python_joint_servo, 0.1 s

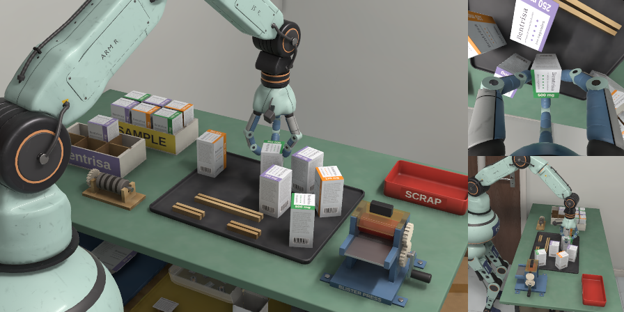R joints 13 45 80 2 49 -94, 572 -135 109, 0 0 -100, 18 98 0, 50, tips 0 -33 146, 29 17 146, -29 16 146. Torso joints 302. Base. Camera -675 -732 843, 77 43 -48, 49 -87 0
arm.servo_j([0.229, 0.790, 1.389, 0.034, 0.859, -1.637])
arm.gripper.move(0.050)
arm.move_thumb(0.000, -0.033, 0.146)
arm.move_index(0.029, 0.017, 0.146)
arm.move_middle(-0.029, 0.016, 0.146)
torso.move(0.302)
base.move(0.000, 0.000, 0.000)

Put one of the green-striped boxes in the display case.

arm.servo_j([0.186, 0.705, 1.431, 0.018, 0.906, -1.453])
arm.gripper.move(0.035)
arm.move_thumb(0.000, -0.026, 0.144)
arm.move_index(0.020, 0.012, 0.143)
arm.move_middle(-0.020, 0.011, 0.143)
